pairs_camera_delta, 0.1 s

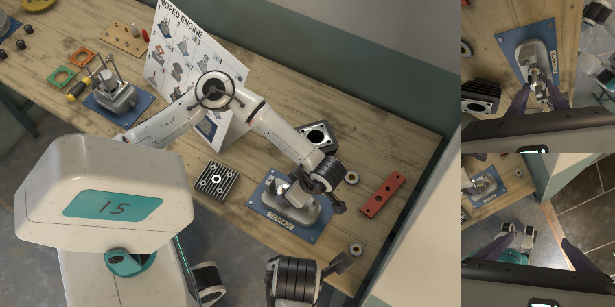R 120 305 867, 11 50 86, 35 79 -50, 128. L 150 101 1235, -23 22 95, -65 69 -32, 48. Base. Camera 1202, -11 -50 -86

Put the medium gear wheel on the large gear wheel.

R: position x=+0 y=+0 z=+0 | L: position x=+0 y=+0 z=+0 grip=+15 | base forward=+0 left=+0 turn_left=+0.0
